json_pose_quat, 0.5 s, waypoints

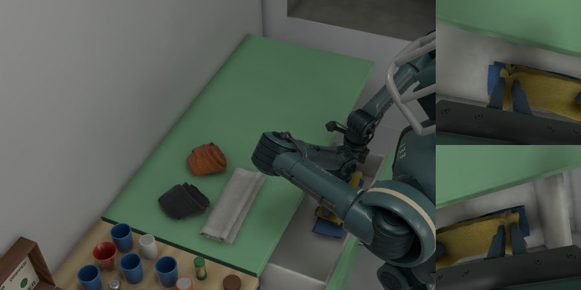R 387 -169 718, 16 3 -99, 18 -98 0, 12. L 351 -20 717, 17 4 -99, 21 -98 0, 15. Base. Camera -313 1068 2174, 51 -52 -68, -76 -64 -8
{"right": {"position": [0.387, -0.169, 0.718], "rotation": [0.010, -0.992, -0.089, -0.084], "gripper": 0.012}, "left": {"position": [0.351, -0.020, 0.717], "rotation": [0.010, -0.991, -0.106, -0.084], "gripper": 0.015}, "base": [0.000, 0.000, 0.000]}

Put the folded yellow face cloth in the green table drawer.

{"right": {"position": [0.386, -0.170, 0.695], "rotation": [0.006, -0.992, -0.088, -0.086], "gripper": 0.009}, "left": {"position": [0.349, -0.020, 0.694], "rotation": [0.010, -0.991, -0.105, -0.083], "gripper": 0.010}, "base": [0.001, 0.000, 0.000]}
